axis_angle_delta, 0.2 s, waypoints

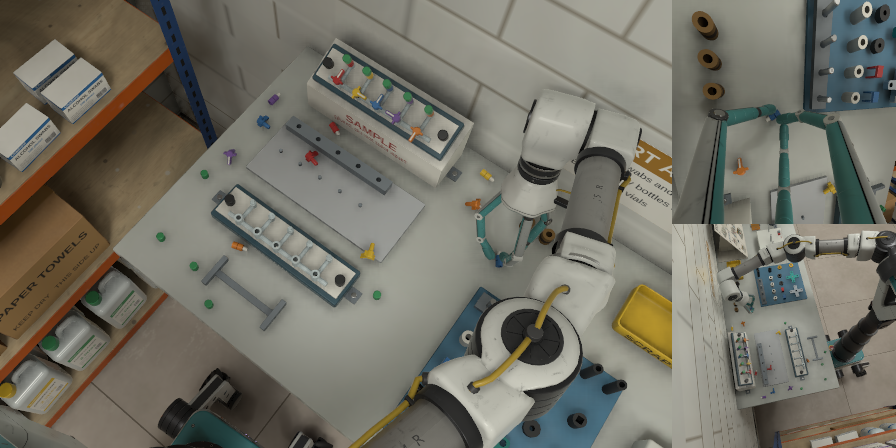R 628 -311 37, -31 -15 -94, -81 56 17, 19, tips 0 -21 200, -6 -3 190, -18 11 199. Base. Camera 191 -249 1006, 32 20 -92, 54 -84 0

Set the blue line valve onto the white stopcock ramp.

position: 0.0 -0.1 -0.6; gripper: 2.4; thumb: 0.0 0.1 0.0; index: -0.8 -0.5 -0.5; middle: 0.0 0.0 0.0
base: 0.0 0.1 0.0
